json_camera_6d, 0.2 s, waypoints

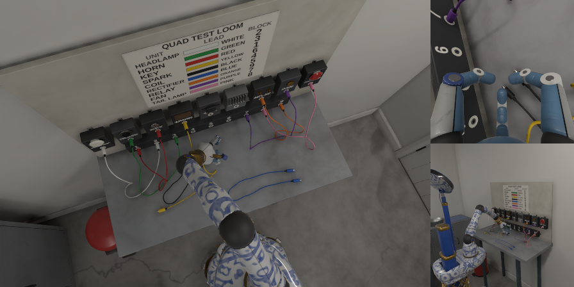R -2 14 1242, 40 -24 89, -46 78 42, 26, tips 0 -21 133, 18 10 133, -18 10 132. Base. Camera 1225, 0 -32 -95
{"arm": {"position": [-0.002, 0.014, 1.242], "rotation": [0.794, 0.576, -0.196, -0.463, 0.780, 0.420], "gripper": 0.026, "thumb": [0.000, -0.021, 0.133], "index": [0.018, 0.010, 0.133], "middle": [-0.018, 0.010, 0.132]}, "base": [0.000, 0.000, 0.000]}

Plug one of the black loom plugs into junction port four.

{"arm": {"position": [-0.032, 0.023, 1.238], "rotation": [0.791, 0.577, -0.204, -0.463, 0.781, 0.418], "gripper": 0.026, "thumb": [0.000, -0.022, 0.133], "index": [0.018, 0.010, 0.133], "middle": [-0.017, 0.010, 0.132]}, "base": [0.000, 0.000, 0.000]}
